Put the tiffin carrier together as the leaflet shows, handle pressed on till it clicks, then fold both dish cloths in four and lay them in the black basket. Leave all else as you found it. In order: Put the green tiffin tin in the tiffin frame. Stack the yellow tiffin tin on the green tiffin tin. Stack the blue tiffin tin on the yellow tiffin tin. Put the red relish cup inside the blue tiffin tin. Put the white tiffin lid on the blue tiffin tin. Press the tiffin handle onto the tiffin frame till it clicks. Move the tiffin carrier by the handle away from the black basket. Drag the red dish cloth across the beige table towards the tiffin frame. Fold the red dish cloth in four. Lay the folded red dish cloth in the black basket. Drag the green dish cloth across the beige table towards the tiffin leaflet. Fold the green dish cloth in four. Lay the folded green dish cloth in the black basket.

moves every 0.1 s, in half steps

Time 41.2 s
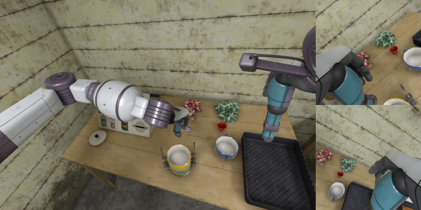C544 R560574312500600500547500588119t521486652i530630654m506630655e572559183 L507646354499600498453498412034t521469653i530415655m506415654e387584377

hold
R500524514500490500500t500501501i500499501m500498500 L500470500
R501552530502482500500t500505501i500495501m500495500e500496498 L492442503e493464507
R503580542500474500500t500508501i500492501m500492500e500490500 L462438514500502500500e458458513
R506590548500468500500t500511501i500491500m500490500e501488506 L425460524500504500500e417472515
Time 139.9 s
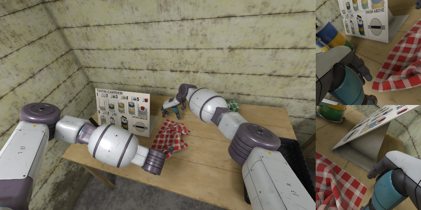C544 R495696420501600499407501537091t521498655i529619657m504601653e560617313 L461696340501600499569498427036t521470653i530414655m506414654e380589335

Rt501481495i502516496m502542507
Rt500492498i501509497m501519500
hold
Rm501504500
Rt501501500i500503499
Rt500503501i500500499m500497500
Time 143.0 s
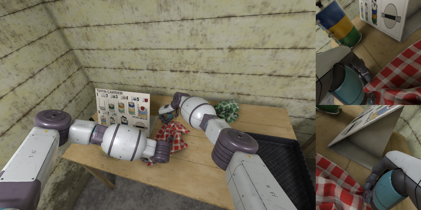C544 R486709421501600500409501542000t523552648i529570652m506569651e546622313 L459708350500600500590500456025t522464653i530417655m506420655e386599335

Rt503525489i500478492m500493498 Lt500496500i500507500m500505500
Rt503526488i500477491m500493498 Lt499496500i500504500m500505500
Rt504527488i501476491m500493498 Li500504500m500505500
Rt505528487i503476490m501493497 Lt500495500i500506500m500505500
Rt505529486i503475489m501492497 Lt500495500m500505500
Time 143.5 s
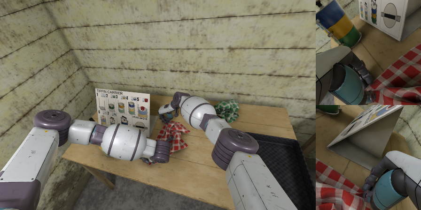C544 R486709421501600500409501542000t523552649i532567653m506566651e546622313 L459708349501600500590499456014t522460653i530425655m506427655e386599335

Rt504529486i497476489m500492497 Lt500494500i500506500m500505500
Lt500495500i500507500m500505500
Rt505530486 Lt500495500i500507500m500505500
Ri499475488m501491496 Lt500494500i500508499m500505500
Rt505531485 Lt499494500i500509499m500505500
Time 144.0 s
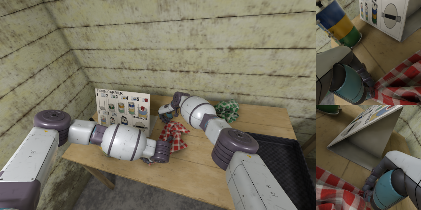C544 R486709421501600500409501542000t522552650i530567654m505565652e546622313 L459708350501600500590500456000t522453654i530432656m506435655e386599335

Ri498474488m501491496 Lt499494499i499504499m500505499
Rt504531485m501491496 Lt500486495i499512496m500506497
Lt503470488i498522491m501512494
Rt504532484i497475488m501491496 Lt505457478i498532485m501516491
Lt505456477i498532484m501516491
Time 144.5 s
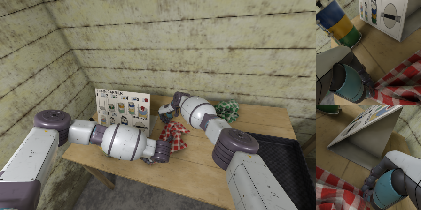C544 R486709421501600500409501542000t523552651i531566654m506564652e547622313 L459708350501600500590499456000t521452654i529434656m505436655e386599335

Rt504533484i497474487m501490495
hold
hold
R502494502i498473487 Lt504456478
R504476501t503524489i498481491m501496497
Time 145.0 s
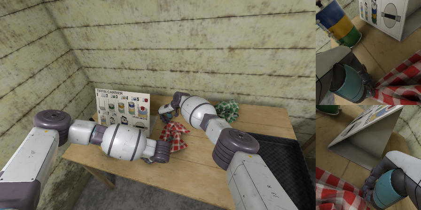C544 R486708420501600500409501542000t522553651i531565654m506564653e547621313 L459708349501600500590499456000t523452654i531434656m508438655e386599335

R508462501t501500498i499503498m500510500
R514450498t499478503i500519501m500521502
R523448494t499471503i500519501m500523502
R527454494t499474503i500521501m500517502
R517474495t500488500i500510500m500507500
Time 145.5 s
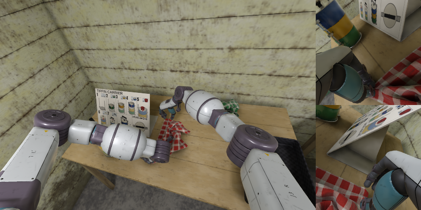C544 R491696420501600500409501542036t521529653i530584655m506588654e560618312 L459708349501600500590499456000t523452654i531434656m508437655e385599335

R506492499t500497500
hold
hold
R485522507500490502500
R473544510501482504500
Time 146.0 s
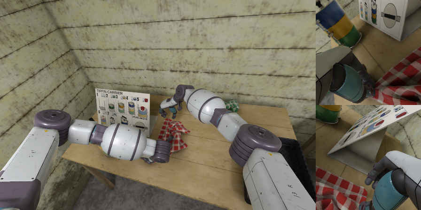C544 R491695420501600500408500540042t521526653i530589655m506589654e558618312 L459708349501600500590499456000t523452654i531434656m508437655e385599335

R467562509500482502500
R477562508500488500500e413500512
R486552502500494500500e435494509
R498536502
R502520502
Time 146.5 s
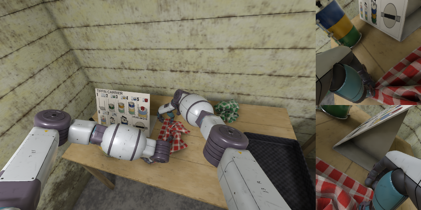C544 R486709421499600500405499531042t522526653i530589655m506589654e539619315 L459708349501600500590499456000t523452654i531434656m508437655e385599335

hold
hold
hold
Rt500502500i500498500m500499500
R500510500t500505500i500495500m500496500
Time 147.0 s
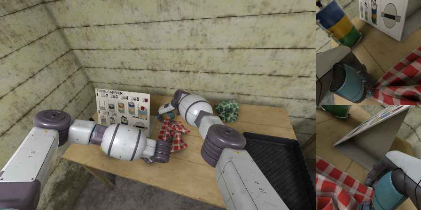C544 R486709421500600500405500531041t522527653i530589655m506589654e537618315 L459708349501600500590499456000t523452654i531434656m508437655e386599335

hold
Ri500495500m500496500
Rt500499500i500495500m500496500
Ri500495500m500496500
Ri500495500m500496500
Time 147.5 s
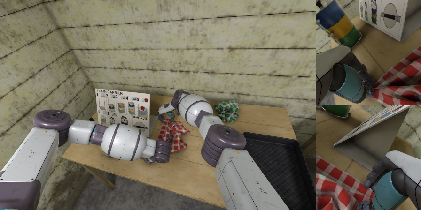C544 R486709421500600500405500531033t522528653i530581655m506583654e537618315 L459708349501600500590499456000t523452654i531434656m508437655e386599335

Ri500495500m500496500
Ri500495500m500496500
Ri500495500m500496500
Ri500494500m500495500
Ri500494500m500495500
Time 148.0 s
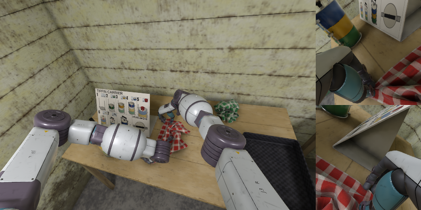C544 R486709421500600500405500531027t522527653i530574655m506577654e537618315 L459708349501600500590499456000t523452654i531434656m508437655e386599335

Ri500494500m500495500
R500510500t500501500i500493499m500495500
Ri500493499m500495500
Ri500494500m500495500
Ri500495500m500495500
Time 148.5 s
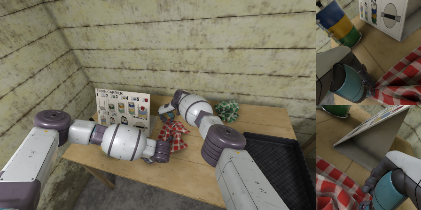C544 R486709421500600500405500531019t522528653i530565655m506569654e537618315 L459708349501600500590499456000t523452654i531434656m508437655e386599335

Ri500495499m500495500
Rm500495500
Rm500495500
Rt500510499i500497499m500498499
Rt502527494i499486494m501494496
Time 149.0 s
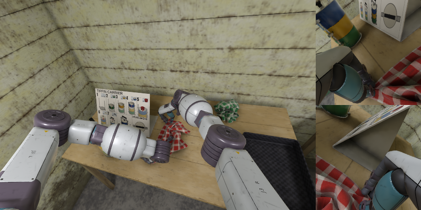C544 R486709421500600500405500531012t522528653i530560654m506562654e537618315 L459708349501600500590499456000t523452654i531434656m508437655e386599335

Rt504541487i498477489m501490494
Rt504539485i498477488m501488494
Rt504537485
Rt504538484m501492497
hold
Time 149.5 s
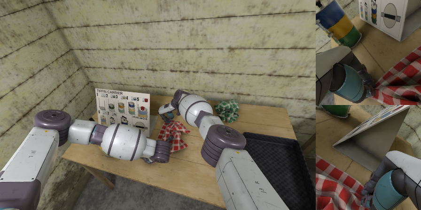C544 R486709421500600500405500531000t522539652i530557653m506554650e537618315 L459708349501600500590499456000t523452654i531434656m508437655e386599335

Rt505539484
hold
hold
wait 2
R516492497500504500500t504539483 L505490507500510500500
R536476494500510500500 L513468516500522500500
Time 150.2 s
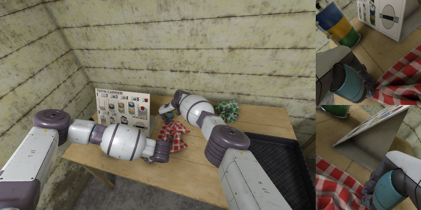C544 R487708421500600500406500533000t522541652i530558653m505553651e541619315 L459706350501600500588499452000t523452654i531434656m508438655e385598335

R558456493500516502500 L523442527500530500500e493450507
R563442490500518502500 L527428528500536498500e491436508
R566440485498520502500 L523426529500538498500e485436505
R564446483498520502500e608474480 L517432530500538498500e478442500
R562446484498520500500 L512436537502538498500e473444494
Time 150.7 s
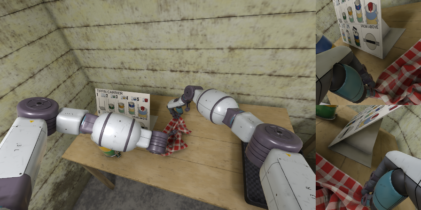C544 R504693418500600501413499548000t522541652i530558653m505553651e572615310 L466688358502600500568498426000t523452654i531434656m508438655e382584337

R564444485500520500500 L511438541502538498500e470444491
R566448479498522500500 L508444539500538498500e467450487
R569452477498522502500 L507444541500538498500e463454484
R567446477498522502500 L507444545502538498500e463454482
R567450473498522500500 L508446547502538498500e467458481
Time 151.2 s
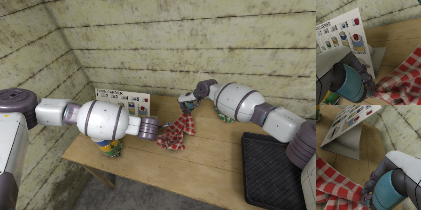C544 R521679413499600500424499565000t522541652i530558653m506553651e595606302 L468673369503600500538499408000t523452654i531434656m508438655e374570334

R564452469500522500500 L510450549502538498500e469462481
R564452467500522500500 L513450553499538496500e471464482
R563452463498524500500 L515452552499538496500e477466483
R560450460498524500500 L517454552502538498500e482470487
R558444460498526500500 L521450551502538498500
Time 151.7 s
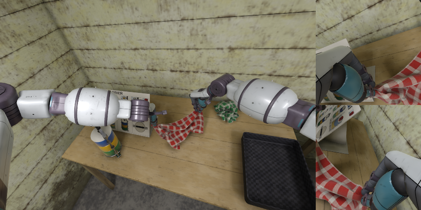C544 R537665403499600501439499580000t522541652i530558654m506553651e614596290 L472659383504600499504499400000t523452654i531434656m508437655e368560330

R554450457498526500500 L524454547500538498500
R552448459498528500500 L526454546501538496500
R550442461500528500500 L529454544501538496500e499472496
R548444462498530498500 L529454540501538496500
R545444464498530498500 L530454536500538498500
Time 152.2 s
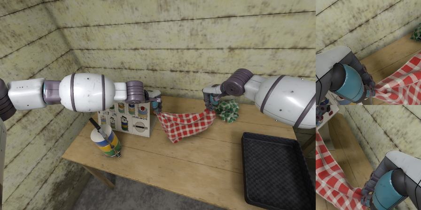C544 R550651392500600500462500593000t523541652i530559654m506553651e628589277 L480647394505600498470500405000t523452654i531434656m508437655e367553329

R544442473498530500500 L529454532500538498500
R543442477500530500500 L529456528502538498500
R543448481498530498500 L528458524501538496500e512474502
R542448485498528498500t504538483 L526458522499536496500
R535452490500524500500e512472484 L522460521500532498500
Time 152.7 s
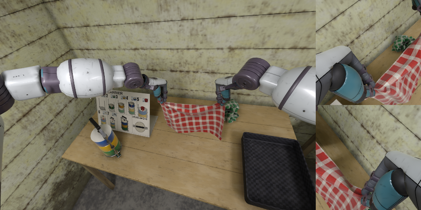C544 R561635387500600500488500599000t523541652i530559654m506553650e634582269 L487635401506600497440501420000t523451654i531434656m508437655e371547329

R529466493500520500500 L517472516500524498500
R516482497500512498500 L511486508500514498500
hold
R498502500
hold
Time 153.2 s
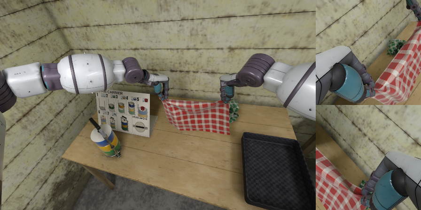C544 R564632386500600500495500600000t523541652i530559654m506553650e636579267 L489632402507600496433502425000t523451654i531434656m508437655e372546330

hold
L500500498
R502500498 L500500498
L500502498
L500502498
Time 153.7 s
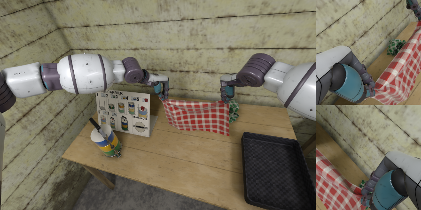C544 R564632386500600500495500600000t523541652i530559654m506553650e636579267 L489632402507600496433502425000t523451654i531434656m508437655e372546330

hold
hold
hold
hold
hold
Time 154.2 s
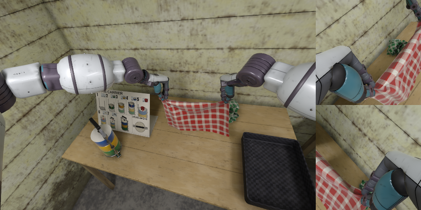C544 R564632386500600500495500600000t523541652i530559654m506553650e636579267 L489632401507600496433502425000t523451654i531434656m508437655e372546330

hold
hold
hold
hold
hold
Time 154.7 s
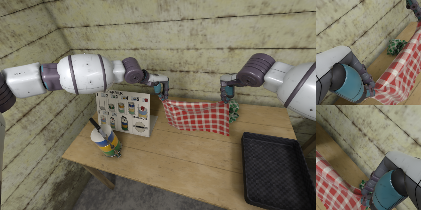C544 R564632386500600500495500600000t523541652i530559654m506553650e636579267 L489632402507600496433502425000t523451654i531434656m508437655e372546330

hold
hold
hold
R504522497501490504500 L504526499
R506548497499480506500 L506556499
R512576498499474508500 L509586494e517534517
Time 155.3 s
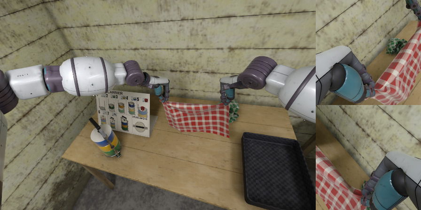C544 R565637385498600500488500599000t523541652i530559654m506553650e636582266 L489638401507600496433501425000t523451654i531434656m508437655e373549331

R512580498502470510500 L509590492e512534514
R503578481501474508500 L496578476
R488568463501482506500e510524474 L481562457
R476552449501490504500e510516474 L471542446502500500500
R470542442e512514472 L468542440
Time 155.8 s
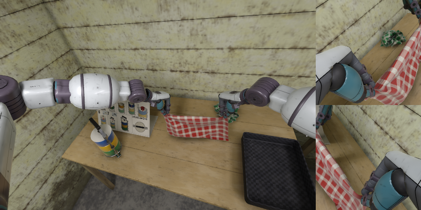C544 R563655380493600500469498595000t523541652i530559654m506553650e639589260 L487656394506600497433502425000t523451654i531434656m508437655e371557331

R472546438e512518472 L472544440
R476550439 L478550439
R482554438 L484552440
R483556436 L486554437
R487556433 L485554434e475540484
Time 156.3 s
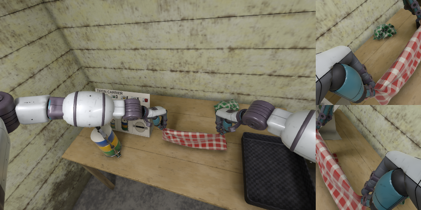C544 R557668363493600500469498595000t523541652i530559654m506553650e642594251 L481669378506600497434502425000t523451654i531434656m508437655e361567326

R487556433 L487556431e477540483
R487556433 L487556433e479540483
R487554433 L487554435e479546481
R485552432 L487550433e476544478
R486546429 L487544431e476542476
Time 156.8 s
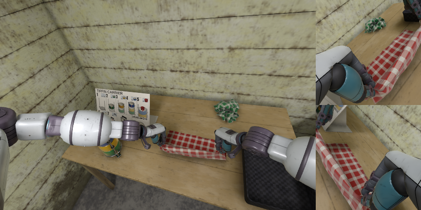C544 R553683346493600499469498595000t523541652i530559654m506553650e644600241 L478683361506600497434501425000t523451654i531434656m508437655e355578321

R484532428 L486530429e476532476
R485526423 L484524426e473528474
R486512425 L486512425e471520472
R486504429 L486502429e473514472
R488500437 L488500439e478510477
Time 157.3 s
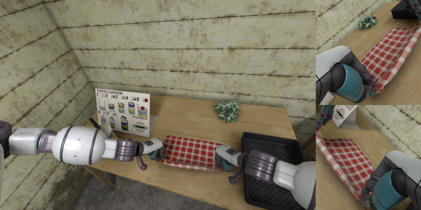C544 R549688327493600500469498595000t523541652i530559654m506553650e647602230 L474688342506600497434502425000t523451654i531434656m508437655e348585314

R490502451 L490502453e483508483
R494500475 L496502474
hold
hold
hold
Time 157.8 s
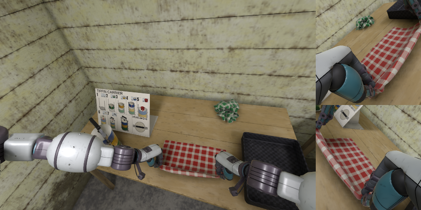C544 R548688320493600499469498595000t523541652i530559654m506553650e647601227 L472688336506600497433502425000t523451654i531434656m508437655e346586312

R500500500
R500500498
R504498510500506500500 L504496512
R511494531500514498500 L511494533500496500500
R521494555499522496500 L522492557500492500500
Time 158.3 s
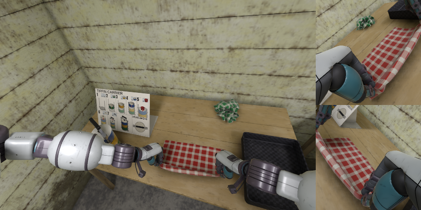C544 R549687322493600500473499596000t523541652i530559654m506553650e647602228 L473688338506600497434502425000t523451654i531434656m508437655e347586313

R528496572499530496500e486514541 L530496574500490500500e538494536
R531502580499534496500e483518547 L532502582500488500500e545496541
R529512580499534494500e478526552 L532510582500488500500e547504541
R528524574499532494500e474532551 L531522576500488500500e547512537
R526528573501530494500e473530547 L528526574502490500500e548516533
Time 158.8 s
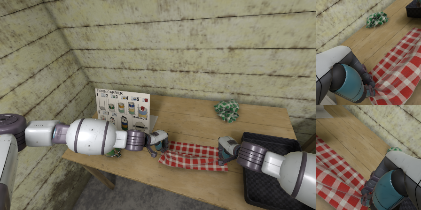C544 R557689342496600499501501600000t523541652i530559654m506553650e642608240 L482689358506600496442501418000t523451654i531434656m508437655e359586323

R525532569501526496500 L526530571502492500500e545518529
R523534565501522496500 L523532567502492500500e545520527
R520534564501520496500 L523532565502492500500e545520525
R520532564501518496500 L523530567502492500500e544518523
R516534546500516498500 L518532550502494500500
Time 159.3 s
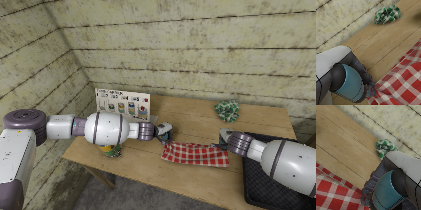C544 R563698359499600500521500598000t523541652i530559654m506553650e635614251 L488697376507600497448501414000t523451654i531434656m508437655e371590330

R507536519500510498500 L508534523
R499530496 L500532498502498500500
R497524482 L495526485
R494520479502502500500 L494522479
R495518483 L495516483
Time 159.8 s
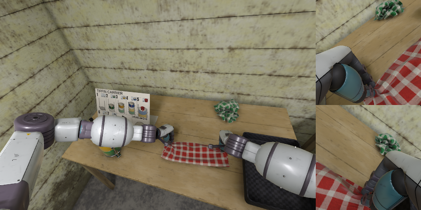C544 R563705359500600499526501597000t523541652i530559654m506553650e633619251 L489705377507600498450502413000t523451654i531434656m508437655e373596330

R498512490 L496512490
L499506496
hold
hold
hold
hold
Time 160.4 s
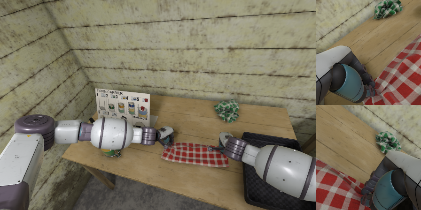C544 R563707358500600500526500596000t523541652i530559654m506553650e633620251 L489706376507600498450502413000t523452654i531434656m508437655e373597329

hold
L500500502
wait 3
Rt503537484 L500500502
R500500502t502532487i499481490m501499498 L501498504t503463482i497526488m499511494
R501498504t500511496i500506500m500517503 L501496504t500486493i498506496m498496498
R501494508t498487501i500523502m499534504 L503494506t499511499i499485500m498480501
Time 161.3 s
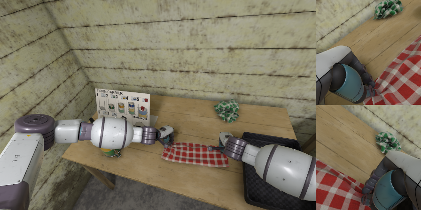C544 R563706358500600500526500596000t523545651i529564654m506561652e633620251 L489706377507600498450502413000t522451653i531433656m506435654e373597330

R502490510t499479502i501534502m500532504 L504492510t499518499i499480499m499482500e505488507
R504482513t499475502i500529500m501521501 L505484515t499522500i499479498m500479500e508480509
R505476519t500488501i500515499m501512500 L503476520t499513501i500489500m500490500
R506468525i500503499 L506470521t500504500i500497500m500496500
R506470523 L506470521
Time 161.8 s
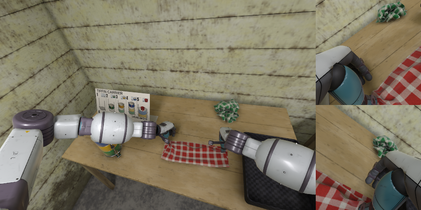C544 R564701363500600500527500596050t522522653i530594655m506592654e633618253 L490700381507600498450502413037t521471653i530413655m506413654e374593331

R505474519e502484514 L505474519t500499500
R503476516500498500500 L505476517i500501500
R493486509500490500500 L503480508
R486492502500480500500 L500478502
R477494498500470500500 L500474500
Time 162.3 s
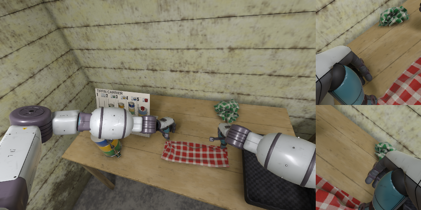C544 R563696366500600500517500599050t522522653i530593655m506593654e633614255 L491694384507600498450502413035t521470653i530414655m506414654e374589332

R473494496500464500500 L500472500e496476503
R471494497500462500500 L500470500
R473494496500462502500 L498470498
R473494498500462502500e505476507 L496470499500498500500
R471496497500462502500e504474512 L492470499500496502500
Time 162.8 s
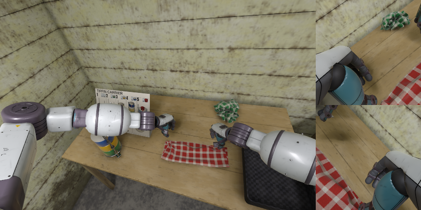C544 R556695365500600500483500598050t522522653i530593655m506593654e635610256 L490686383507600498451502413035t521470653i530414655m506414654e373584332

R469494497500462500500 L488472498500496502500
R469496495500462500500 L483474497498496502500
R469496495500462502500 L479478497498494502500
R468498493498460502500 L479478497500492502500
R466498493498462500500 L477482498500490502500
